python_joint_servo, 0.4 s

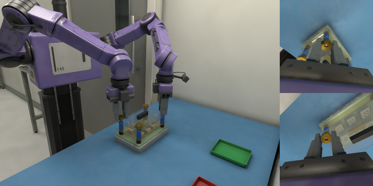R joints 126 -2 44 83 -20 -69 88, 502 19 114, 0 0 -100, 25 97 0, 27. L joints 123 26 41 84 -33 -76 -70, 569 187 114, 0 0 -100, 78 -62 0, 27. Torso joints 688. Base. Camera 1050 -370 457, -70 62 -35, 66 75 1
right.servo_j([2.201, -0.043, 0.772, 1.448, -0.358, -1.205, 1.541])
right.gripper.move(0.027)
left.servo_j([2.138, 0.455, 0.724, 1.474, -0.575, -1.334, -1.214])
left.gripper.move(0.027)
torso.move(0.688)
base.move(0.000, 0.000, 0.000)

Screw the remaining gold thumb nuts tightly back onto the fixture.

right.servo_j([2.287, -0.139, 0.651, 1.452, -0.186, -1.125, 2.029])
right.gripper.move(0.039)
left.servo_j([2.059, 0.519, 0.852, 1.472, -0.666, -1.421, -1.761])
left.gripper.move(0.039)
